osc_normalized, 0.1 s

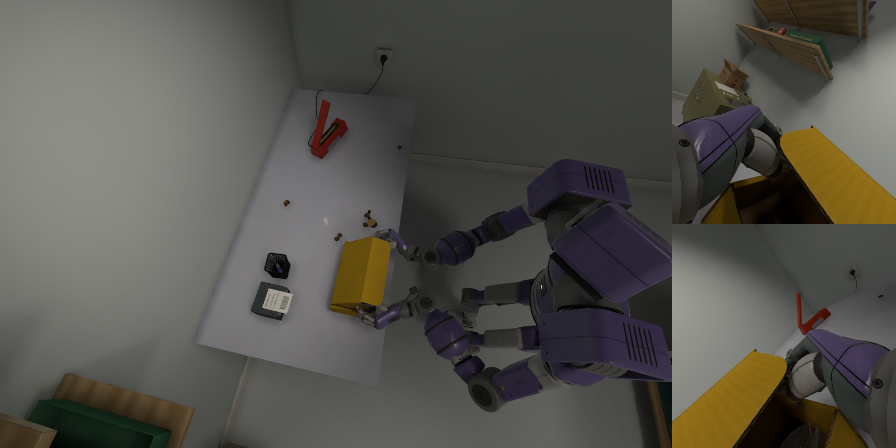R 565 -120 888, 93 25 -25, 30 -94 15, 0, tips 17 39 124, 23 55 125, 6 52 125, -10 43 55. L 566 133 889, 93 -26 -26, -30 -94 -15, 0, tips 17 -38 124, 24 -54 126, 7 -50 125, -10 -43 55. Base. Camera 518 355 1972, 17 -43 -89, -97 -21 -8

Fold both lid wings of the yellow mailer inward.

[0.000, 0.000, 0.000, 0.000, 0.000, 0.000, 0.97, 0.001, -0.010, 0.001, 0.000, 0.009, 0.002, -0.001, 0.011, 0.001, 0.000, 0.000, 0.000, 0.000, 0.000, 0.000, 0.000, 0.000, 0.000, 1.00, 0.000, 0.000, 0.000, 0.000, 0.000, 0.000, 0.000, 0.000, 0.000, 0.000, 0.000, 0.000, 0.000, 0.000, 0.000]
